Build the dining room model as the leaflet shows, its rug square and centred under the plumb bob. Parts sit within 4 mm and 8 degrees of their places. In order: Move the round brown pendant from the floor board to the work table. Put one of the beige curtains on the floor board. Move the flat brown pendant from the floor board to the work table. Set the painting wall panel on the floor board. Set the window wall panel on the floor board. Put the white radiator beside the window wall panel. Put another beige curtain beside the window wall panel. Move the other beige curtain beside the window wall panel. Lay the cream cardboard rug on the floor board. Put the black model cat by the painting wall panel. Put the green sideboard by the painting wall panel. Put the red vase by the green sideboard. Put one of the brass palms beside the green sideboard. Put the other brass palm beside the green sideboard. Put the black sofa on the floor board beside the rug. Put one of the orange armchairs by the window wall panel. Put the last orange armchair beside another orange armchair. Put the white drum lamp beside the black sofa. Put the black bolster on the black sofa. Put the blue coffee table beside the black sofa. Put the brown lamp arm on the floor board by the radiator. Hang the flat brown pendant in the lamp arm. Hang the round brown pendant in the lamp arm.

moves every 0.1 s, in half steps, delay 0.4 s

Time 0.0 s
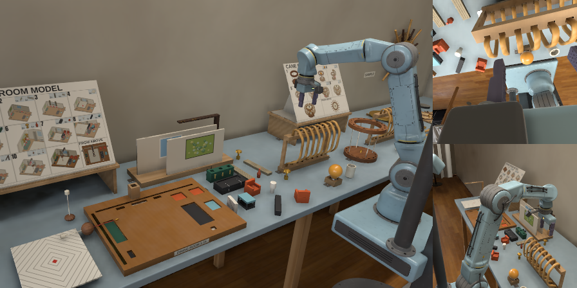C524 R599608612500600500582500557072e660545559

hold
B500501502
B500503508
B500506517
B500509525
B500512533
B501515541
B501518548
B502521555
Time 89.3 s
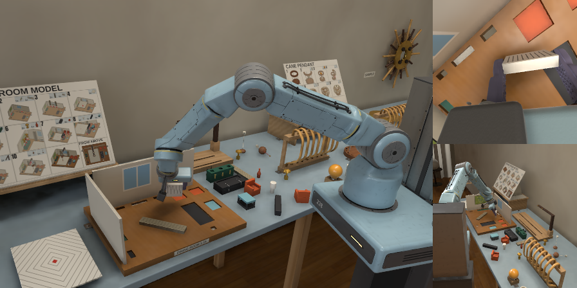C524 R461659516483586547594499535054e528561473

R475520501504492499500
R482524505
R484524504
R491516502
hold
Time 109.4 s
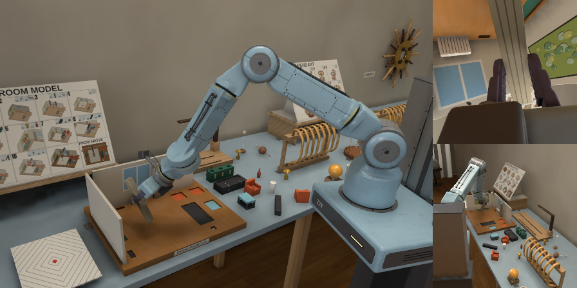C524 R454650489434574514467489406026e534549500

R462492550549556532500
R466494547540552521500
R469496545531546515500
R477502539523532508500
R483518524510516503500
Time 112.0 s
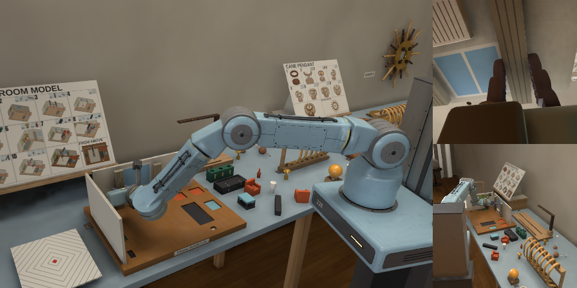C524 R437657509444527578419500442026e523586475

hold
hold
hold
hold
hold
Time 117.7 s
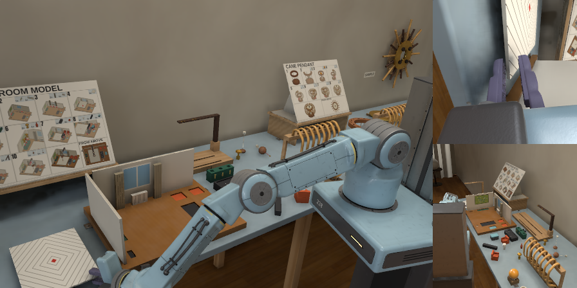C524 R435676431419534548471406517009e532613444

hold
R498476499
R496450501
R491434504
R490438508
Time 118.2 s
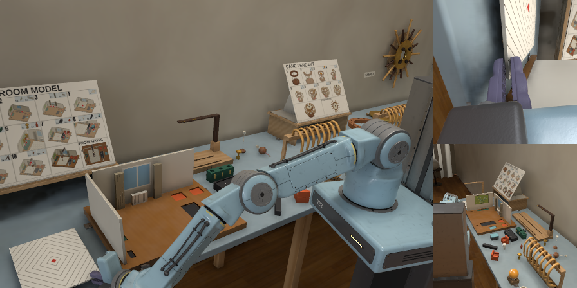C524 R435676431419532548472405516007e532613443

R490432508
R490428506e489438518
R493414502500500500500e493428517
R498398501501500502500e498416516
R502388501503500505500
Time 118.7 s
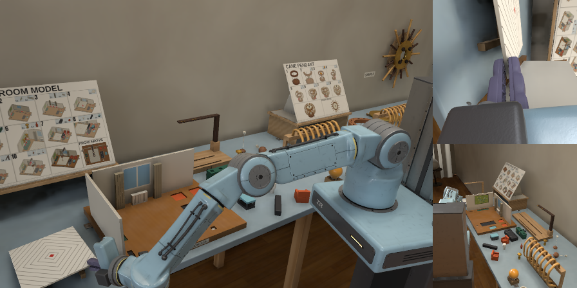C524 R433660432419533548471406516004e529597446

R507390504
R522394512503500505500
R540400521502500507500
R564422532502502507500e528392528
R582448541504502507500e529404529
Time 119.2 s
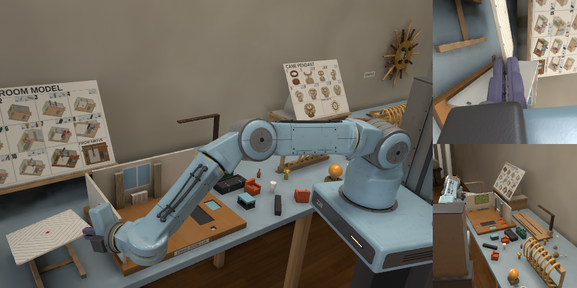C524 R433633433418532549473405515004e529574450

R596474549504500507500
R606488554504500507500
R609498557504502507500
R609500557504502507500e530448510
R609500555504500507500e527458507
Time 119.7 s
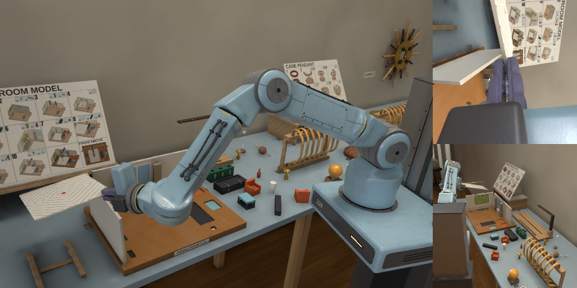C524 R451615442417525549479403513004e537546457

R611502557504500507500e525464501
R609510555504502507500e517480490
R602524551504502507500e510500470
R587550545504500507500e500530438
R570574534504500507500e492564409
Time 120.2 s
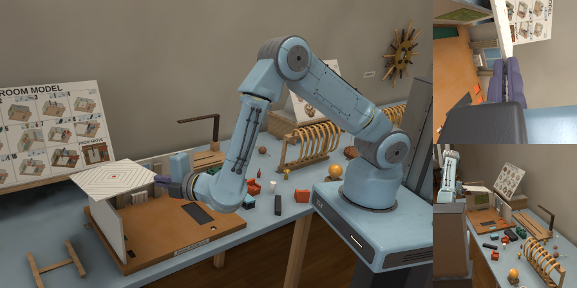C524 R478614456415518550485402510004e545532459

R544598522504502507500e484600390
R524614511504502507500e481628389
R510622503503500505500e486642401
R504622501503500505500e490644423
R502614501503500505500e498636439
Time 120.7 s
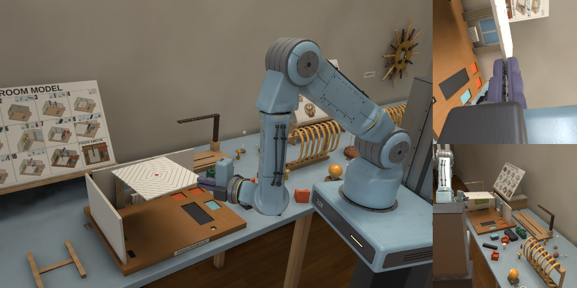C524 R501626467415511551492401506004e545543441

R500600500e500616463
R501580498
R502558501500500500500
R502534501
hold
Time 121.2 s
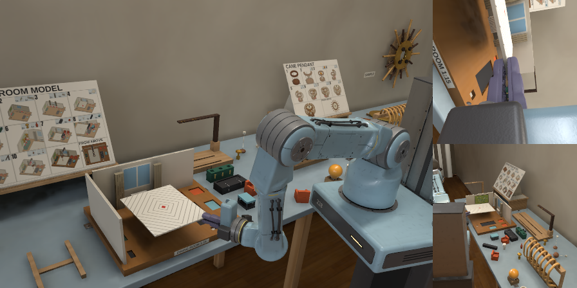C524 R503657468414505551497400504004e543578422

hold
hold
R501508498501502502500
R502518499501504502510
R502514499500502500506
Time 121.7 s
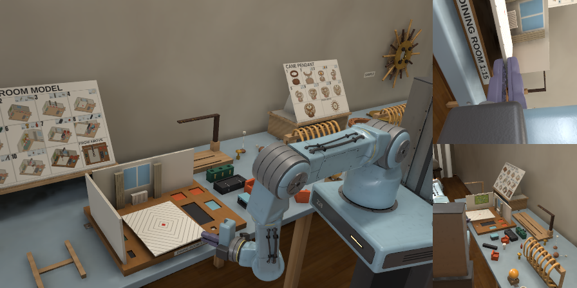C524 R503668468414505551496400504004e542586422

hold
R500500500
R500502500500500500506
R500508500
R500516500
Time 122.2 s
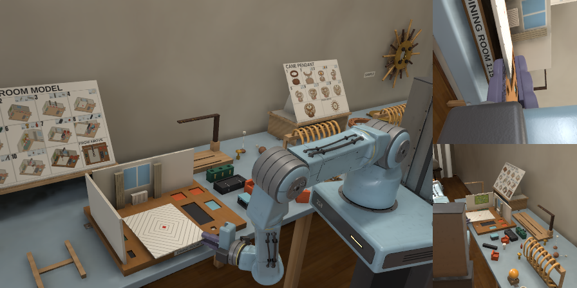C524 R503670468415504553497400504012e542589422

R500518500
R500516500
R500510500
hold
hold
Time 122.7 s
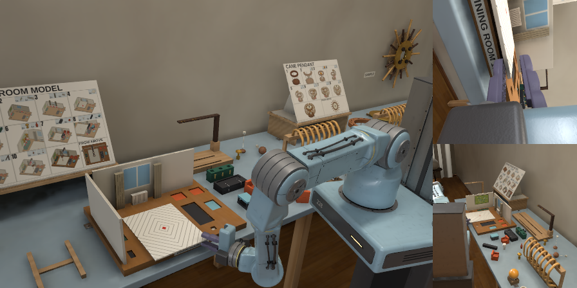C524 R503673468415504553497400504018e542592422

hold
R520500489
R535496477500500500540
R528482472502502501540
R512470480503508497540
R504464493509532484533
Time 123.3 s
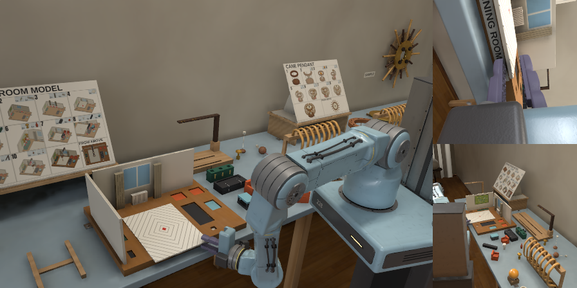C524 R503674468415504553497400504018e543593421

R507464504515556469500e476424541
R506470508514568458500e471426554
R509474506505570452500e469440562
R508478502492568452500
R506480502484566452500
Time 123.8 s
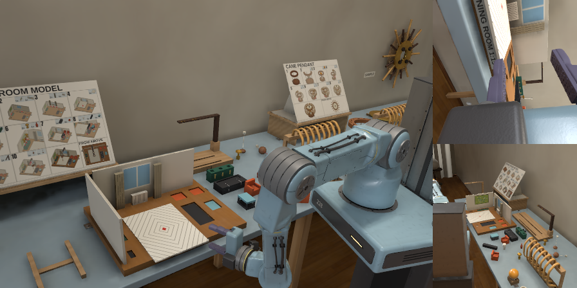C524 R509668463425508566489401500066e543581422

R503482497474564451500
R502486492465562455500
R498488491454560463500e466480603
R497490489446556469500e467484613
R494492486440554477500e472488617
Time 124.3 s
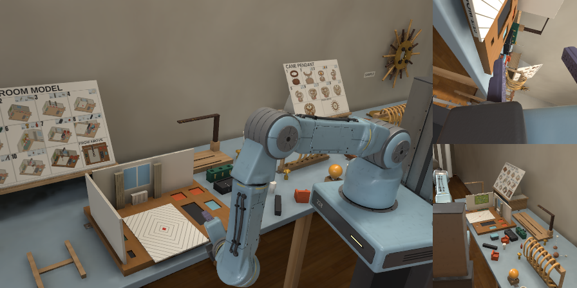C524 R511661464494535593450418528066e535568440

R491496481438552485500e479494623
R485498479435550497500
R481498478431548508500
R477498479434550521500
R475500479440550529500
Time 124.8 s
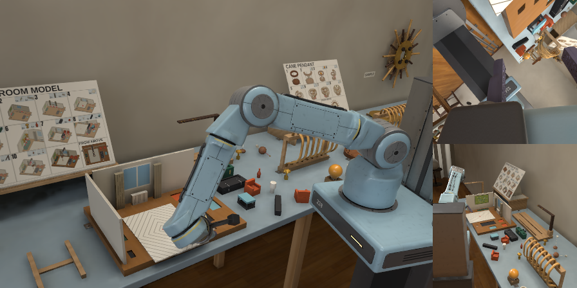C524 R510659460548570554462461584066e527564469

R472500480451546536500e524498631
R472502482462544539500e528498611
R473502484470544542500
R475502487483542539500
R474502489489540539500
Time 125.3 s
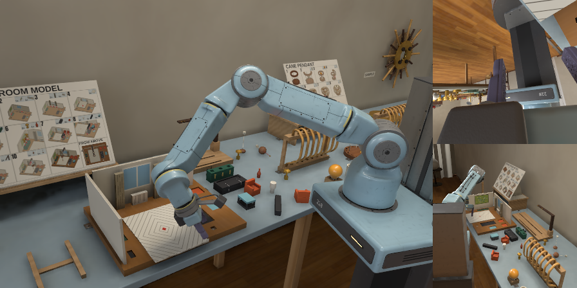C524 R503658454539591486505513599066e530561505

R476502489495538534500
R479502494502534523500
R481502495508532517500
R482502497510530517500
R482502497512530516500
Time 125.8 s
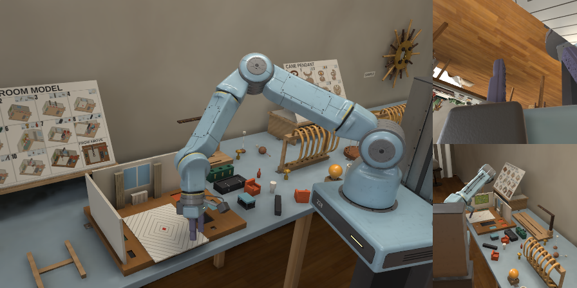C524 R496658451499594465530534589066e535553512

R474502497519538507500
R466504495526548497500
R470512496527548485500
R482526497522540471500
R494542500512530464500
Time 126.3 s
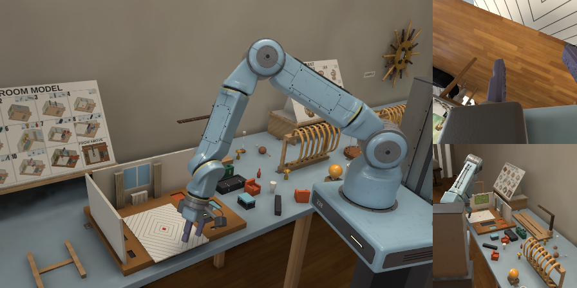C524 R489659450474594480553532579066e537540482

R503556497501520465500
R504548499499512475500
R502526499499504487500e485532517
R502504499
hold
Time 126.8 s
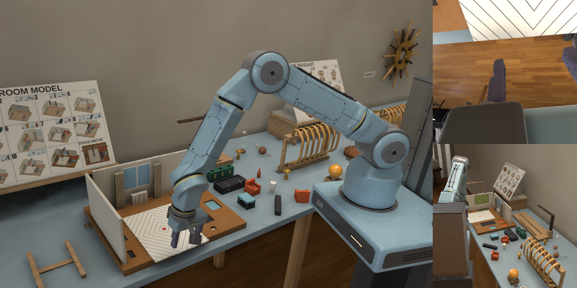C524 R485665449492600501579506561066e531551472

hold
R497512503
R495522511
R491518516
R486504519
